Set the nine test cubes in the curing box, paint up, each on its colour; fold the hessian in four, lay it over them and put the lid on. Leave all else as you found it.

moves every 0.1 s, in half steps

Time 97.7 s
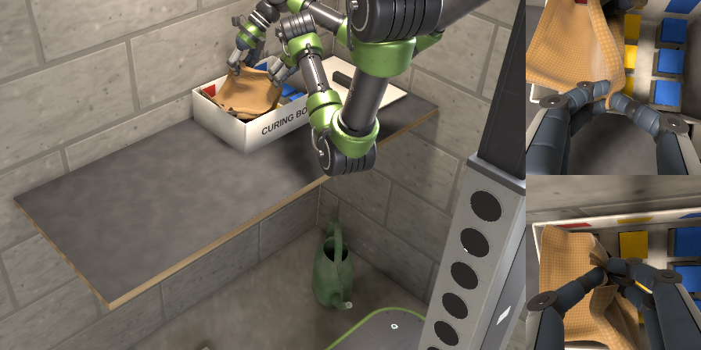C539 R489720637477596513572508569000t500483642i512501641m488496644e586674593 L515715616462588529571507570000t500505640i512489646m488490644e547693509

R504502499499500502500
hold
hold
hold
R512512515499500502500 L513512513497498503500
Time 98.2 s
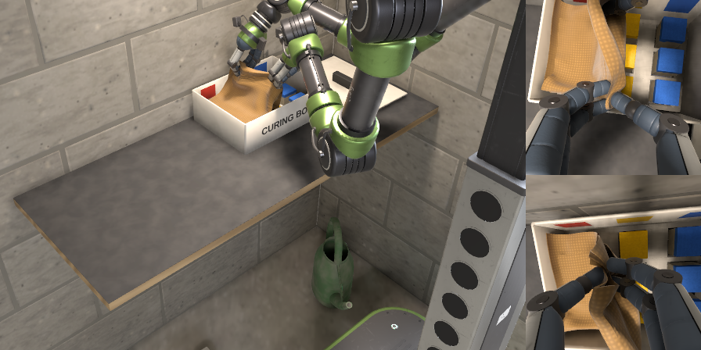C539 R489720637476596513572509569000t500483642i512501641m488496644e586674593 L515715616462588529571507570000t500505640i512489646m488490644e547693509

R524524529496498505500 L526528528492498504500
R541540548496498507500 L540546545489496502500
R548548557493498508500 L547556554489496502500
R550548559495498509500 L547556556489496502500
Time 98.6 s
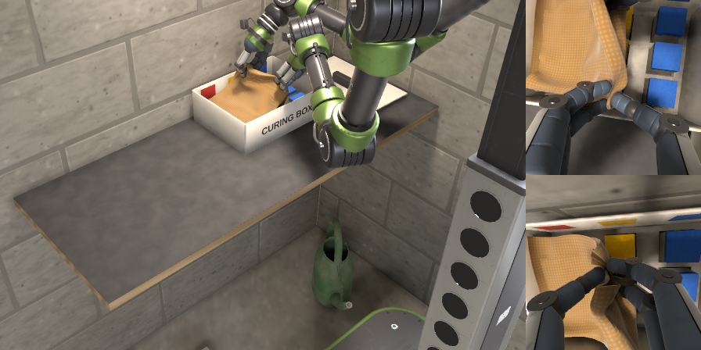C539 R495726644473596510571513569000t500483642i512501641m488496644e589675596 L520722623460589523569512571000t500505640i512489646m488490644e547691515

R547542554496498507500 L545552549489496501500
R542534546 L539544541492498499500
R538530538 L535538535494498498500
R531524532 L530532529495500496500
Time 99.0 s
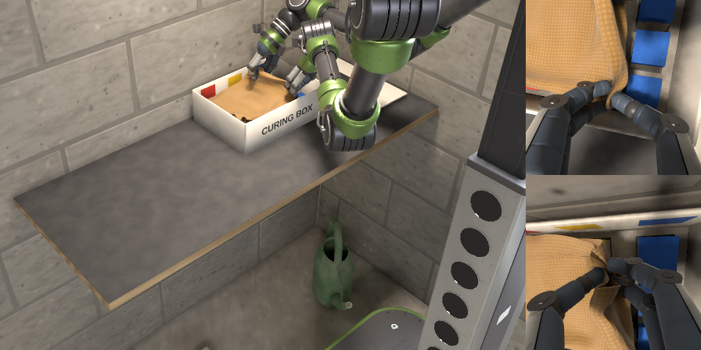C539 R502733653470595507570516570000t500483642i512501641m488496644e593674600 L527731631460590517568517572000t500505640i512489646m488490644e549688523

R527520526500500500500m500482489 L525526525496500494500
R518512517t500517493i500497499m500492494 L516516516t500489495i500515493m500511495
Rt500504500i500511504m500512501 L508508507t500505502i500500498m500498500
Rt500494503i500520505m500523502 Lt500517505i500489501m500488502
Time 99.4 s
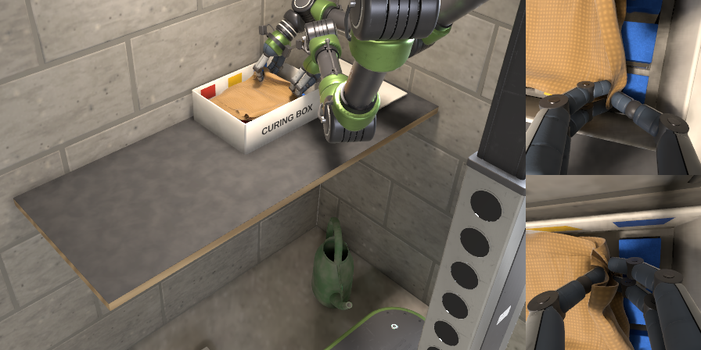C539 R506736657470595507570517570000t500484642i512504642m488499644e594673602 L531734635462591515568517571000t500506641i512490646m488489645e549686527

Rt500491503i500520504m500526502 Lt500519505i500486501m500487502
Rt500490503m500521502 Lt500516504
Rt500496501i500506501m500510501 Lt500506502i500494501m500495501
Rm500502501 L501498498t500501500
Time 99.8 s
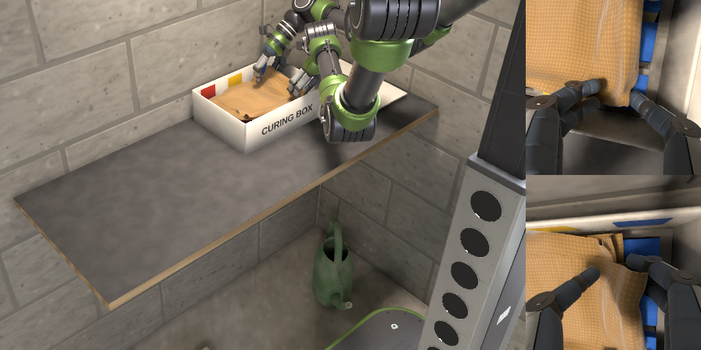C539 R506736657470595507570517570030t500476645i512523646m488524646e594673602 L531735635462591515568516571031t500525646i512477647m488477647e549686527

R503496499
R514488509510504491500m500499500 L506494502503502497500
R527474520519508481500 L511490506509506492500i500501500
R539454528527510471500 L519482513516510484500
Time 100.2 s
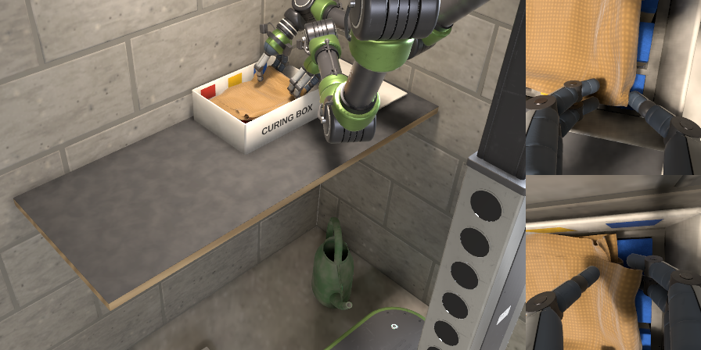C539 R507735659474596512571510569030t500476645i512523647m488523647e594674601 L531734635464592517569514571031t500524645i512477647m488477647e549686527

R548438527527510471500t500496500i500504500m500505500 L525472519520512477500
R557426517521500482500t500492500i500508500m500508500 L533456522524512474500
R566424505511486498500i500507500 L536446519520512477500t500504500i500496500m500496500
R577442503509460510500 L537436504t500508500i500492500m500492500
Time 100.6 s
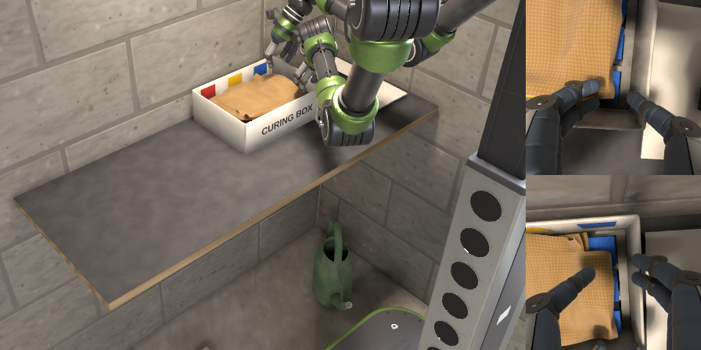C539 R517723663486596525572493569042t500470645i512529647m488529647e597678598 L537728639478592531575496566031t500525645i512477647m488476647e548687525

R582462507513436517500 L532432486504502495500
R585486512527420520500 L514444458499498502500
R582496513539414522500 L488462437
R576504513552416520500 L458480412497496503500
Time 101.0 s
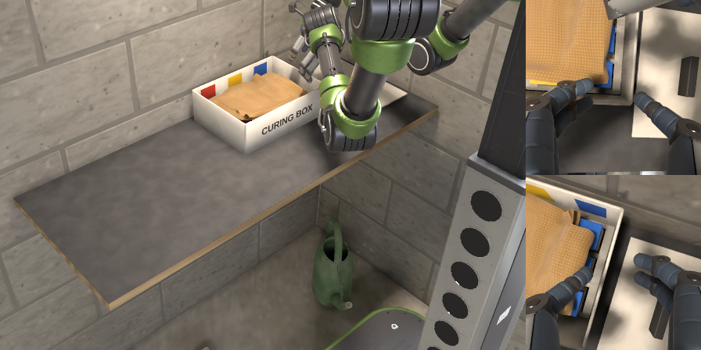C539 R531719665464589527539488591046t500468645i512531647m488531647e608683597 L540718634479592533575494566046t500532645i512470647m488469647e549689521

R568506510563420513500 L440488397
R563508509571426503500 L433492386497496501500
R559510507575428492500 L432492384497496501500
R556512508572432476500 L432494384497496501500
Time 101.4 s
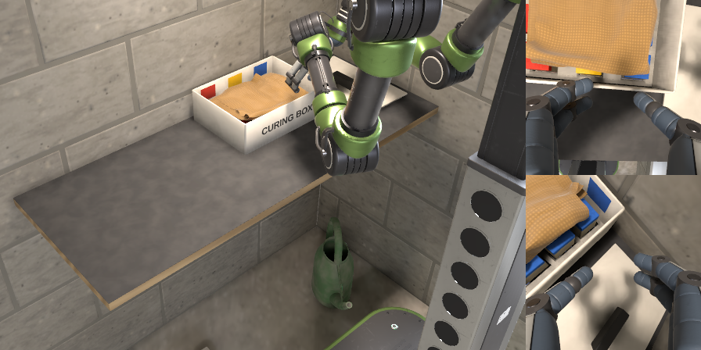C539 R542720667445574539498453588046t500468645i512531647m488531647e616689589 L529717616478592531574495567046t500532645i512469647m488469647e548693507

R554516510570434460500 L431494386497496503500
R551516511564436448500 L431494386497496503500
R547518510557436439500 L431494386497496503500
R544518508547436431500 L431494386497496501500
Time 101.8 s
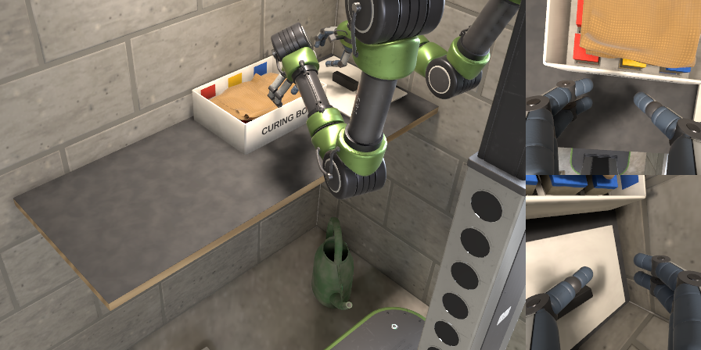C539 R551723670448572546453431555046t500468645i512531647m488531647e619691584 L517716597476593530572497569046t500532645i512469647m488469647e550696494

R541520510538436426500 L431494386497494501500
R537520510524434422500 L431494386
R534520512514432422500 L431494386497496503500
R530520510498430425500 L432494384497496503500
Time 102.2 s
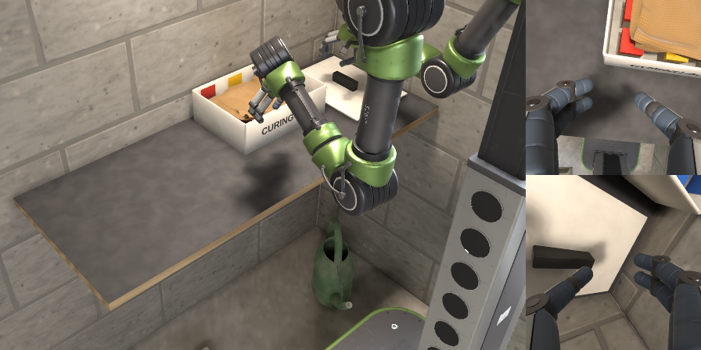C539 R558727671465584542412455516046t500468645i512531647m488531647e615690585 L505715577475593528571497571046t500532645i512469647m488469647e554696484

R528518510486428430500 L431494386497496503500
R526518511476424435500 L433492386497494503500
R526520511469420441500 L435494392
R526522511467416453500 L448494411
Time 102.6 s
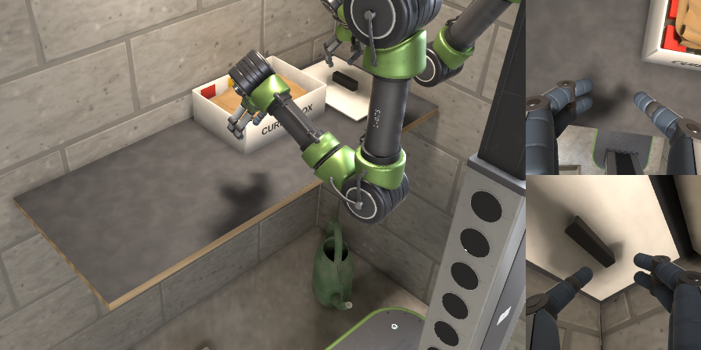C539 R563731673487597520403492476046t500468645i512531647m488531647e608685592 L493714558473592527569499573046t500532645i512469647m488469647e558696480

R527522509470416464500 L460496431497498501500
R523518506476430477500 L477496461497498501500
R518514504486450487500
R510506501493472496500
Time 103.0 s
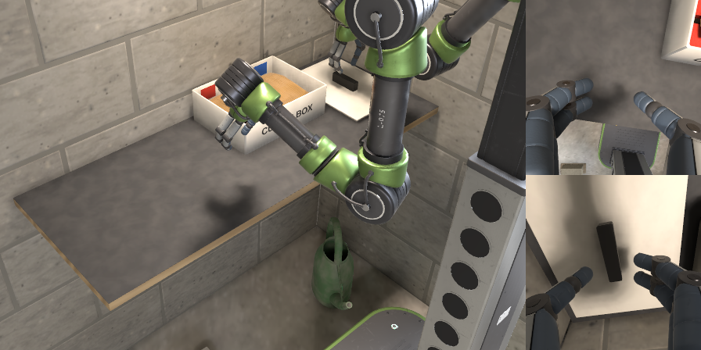C539 R567735674499600501421500438046t500468645i512531647m488531647e607684595 L488713549472593526568500573046t500532645i512469647m488469647e559696481

R504502499
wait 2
L501500498
R501498498500500500500
L501500498
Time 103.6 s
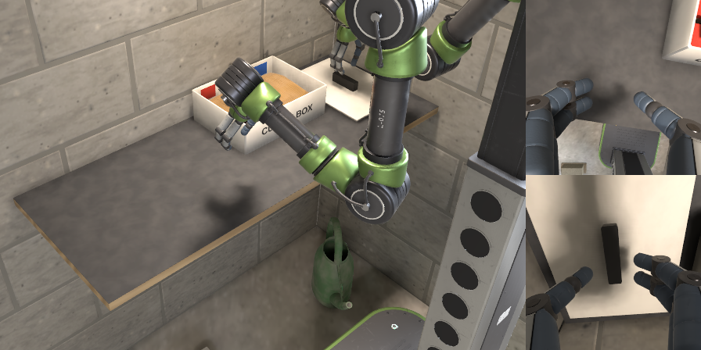C539 R567735674500600500425500434046t500468645i512531647m488531647e607684594 L488713549472593525568500573046t500532645i512469647m488469647e559696481

hold
hold
R503524499t500503500i500498500m500498500 L499498497
R503548499t500510498i500492499m500492499
R503566499t500507500i500493500m500493500
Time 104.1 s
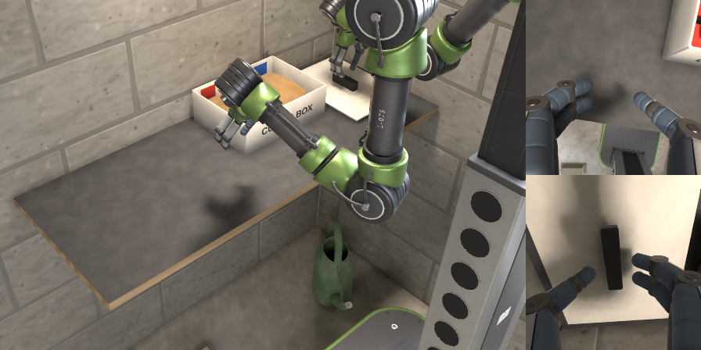C539 R567740674500600500425500434036t500473645i512527646m488527646e607684594 L488713549472593525568500573046t500532645i512469647m488469647e559696481

R503562499t500511500i500488500m500488500
R501542498t500510501i500489500m500489500 L503500499
Rt500511500i500489500m500489500
Rt500510496i500492497m500492497
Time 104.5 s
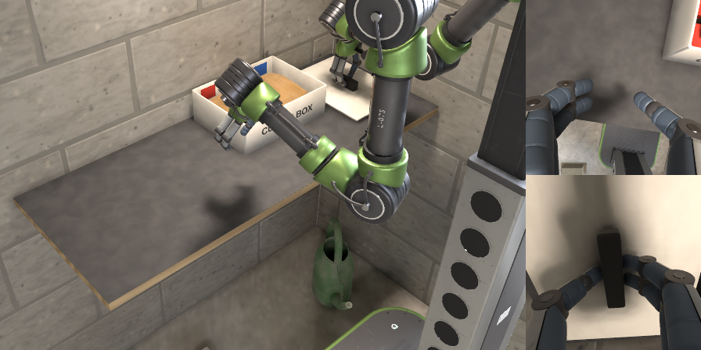C539 R567747674500600500425500434018t500482646i512517647m488517647e607684595 L488713549472593525568500573046t500532645i512469647m488469647e559696481

R501496496t500521489i500485493m500485493
R503474492t500530483i500477489m500477489
R502442488497500501500t500528484i500478490m500478490
R502402482497500503500t500528484i500476489m500476489
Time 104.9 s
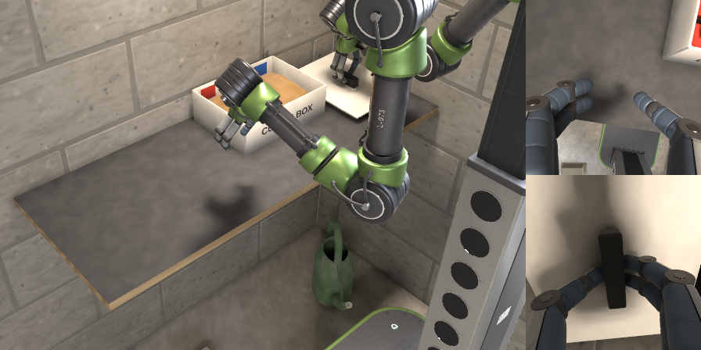C539 R567742673499600499425499434015t500484644i512517646m488517646e608685594 L488713549472593525568500573046t500532645i512469647m488469647e559696481

R500376475496498505500t500527485
R496374467496490505500
R489386463497480503500
R480414459497468501500
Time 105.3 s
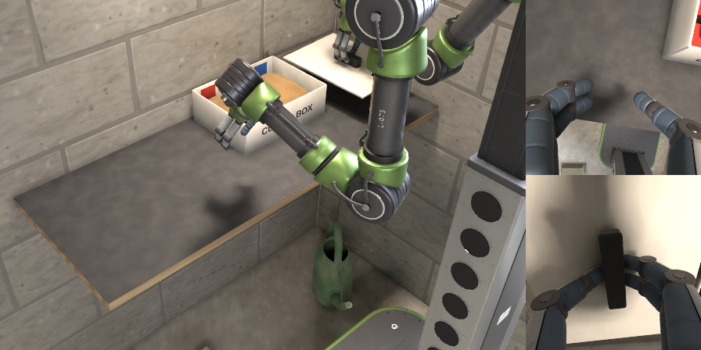C539 R566722668497600498430496429015t500484644i512517646m488517646e609686592 L488713549472593525568500573046t500532645i512469647m488469647e559696481

R472440457497460501500
R470464458497458501500
R471478461498458499500
R475488468500462500500
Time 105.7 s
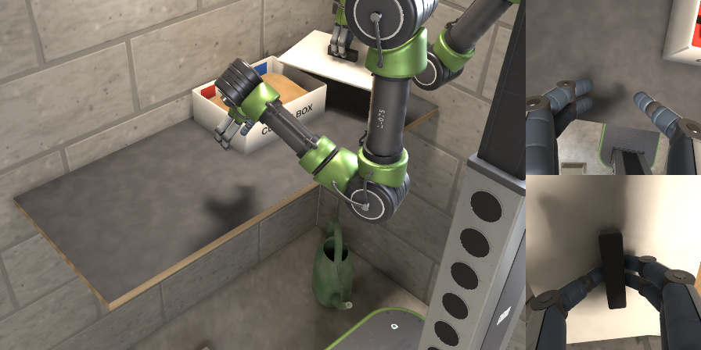C539 R561716661498600496449495414015t500484644i512517646m488517646e609687588 L488713549472593525568500573046t500532645i512469647m488469647e559696481

R476492471500464500500
R472494470499464502500
R467494466500458500500
R460494463500454500500
